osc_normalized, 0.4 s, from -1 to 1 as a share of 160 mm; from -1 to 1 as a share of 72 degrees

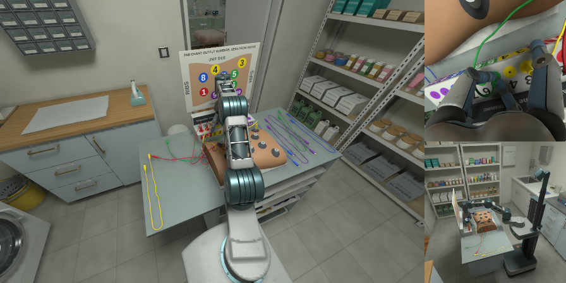R 691 -218 973, -2 -4 -100, 92 40 -4, 4, tips 0 -11 156, 97 0 156, 0 12 157, -97 0 156. Base. Camera 14 133 1570, 65 -27 -71, -38 -93 0

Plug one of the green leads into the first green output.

[0.002, 0.000, 0.030, 0.000, 0.000, 0.000, 1.00, 0.000, 0.000, 0.000, 0.000, 0.000, 0.000, 0.000, 0.000, 0.000, 0.000, 0.000, 0.000, 0.000, 0.000, 0.000]
